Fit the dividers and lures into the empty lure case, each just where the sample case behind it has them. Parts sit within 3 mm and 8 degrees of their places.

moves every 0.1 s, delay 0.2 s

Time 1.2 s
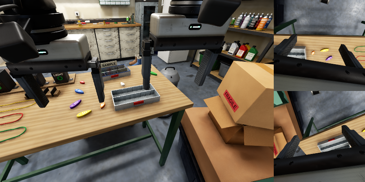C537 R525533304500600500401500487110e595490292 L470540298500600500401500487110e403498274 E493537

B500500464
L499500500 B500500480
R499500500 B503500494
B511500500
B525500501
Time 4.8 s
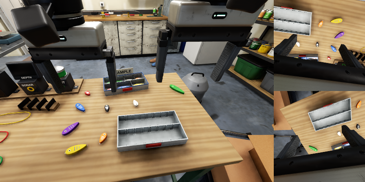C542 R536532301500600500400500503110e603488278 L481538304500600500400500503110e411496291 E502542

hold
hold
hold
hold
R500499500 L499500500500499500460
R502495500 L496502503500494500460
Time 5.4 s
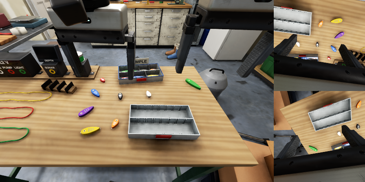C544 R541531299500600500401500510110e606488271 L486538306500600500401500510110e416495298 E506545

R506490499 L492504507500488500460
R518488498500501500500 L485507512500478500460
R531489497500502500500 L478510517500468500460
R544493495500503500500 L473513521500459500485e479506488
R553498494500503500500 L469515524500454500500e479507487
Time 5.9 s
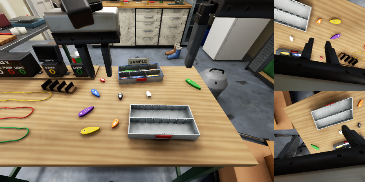C544 R549526298500600500401500512110e611489267 L480541311500600500402500479018e411498296 E506545

R557501494500503500500 L468515525500452500500e480508488
R556503494500503500500 L468515526500452500500e482509489
R547511495 L467515526500452501500e485509490
R536520496500502499500 L467515525500452501500e486509491
R520522498 L468515525500452500500e488508492
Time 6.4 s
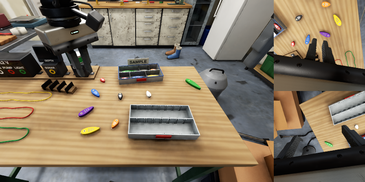C544 R576528295499600500401499516110e626502251 L463549324500600499454500411015e400502290 E506545

R508517499 L468516525501452500500
R501510500 L467515525501452501500
L468515525500452501500
L468515525500452500500
L468516525500452500500e497504498
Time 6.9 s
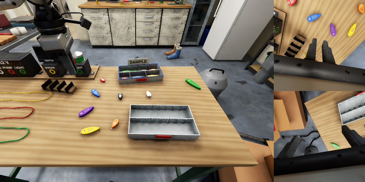C544 R582535295500600500402500518110e629507247 L446557338500600500540500408015e395507287 E506545

L468518525501452500500
L470521524501454501500
L475528519500463501500
L483532514500474500500
L491528507500486500500
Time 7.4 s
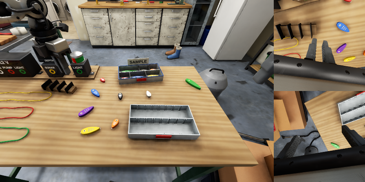C544 R582535295500600500402500518110e629507248 L430568350500600500595500468015e395511288 E506545

L496519503
L499510501501499500500
hold
hold
hold
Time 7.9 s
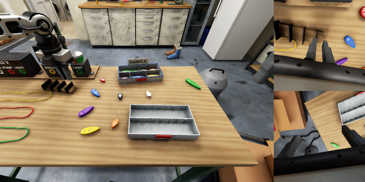C544 R582535295500600500402500518110e629507248 L427577352500600500598500481015e394514289 E506545

L499504498
L497509496
L494515495
L494518496500499500500
L496517497
L499514499e501501502
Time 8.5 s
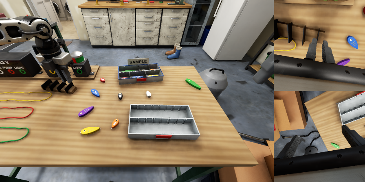C544 R582535295500600500402500518110e629507248 L426582351500600500598500480015e393516287 E506545

L500511500
L501507501
hold
hold
L500500500500500500485
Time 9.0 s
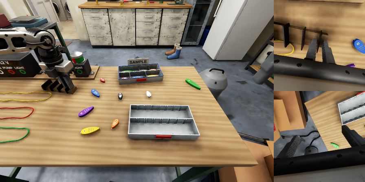C544 R582535295500600500402500518110e629507248 L425588350500600500598500481015e393517288 E506545

hold
hold
hold
hold
hold
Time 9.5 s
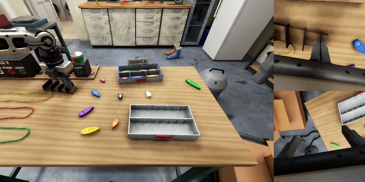C544 R582535295500600500402500518110e629507248 L425588350500600500598500481001e393517288 E506545

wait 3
L499495500
L499488500
L500479500
L503473498
L514470492
L527473485500499500500
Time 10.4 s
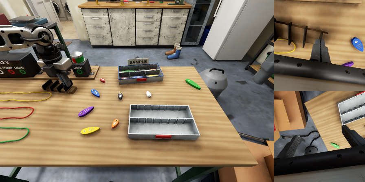C544 R582535295500600500402500518110e629507248 L425582350500600500598500481001e392515287 E506545

L539482478500497501500
L546492474499497501500e507488504
L549499472499497500500
L549500472500497499500
L549500472500497499500
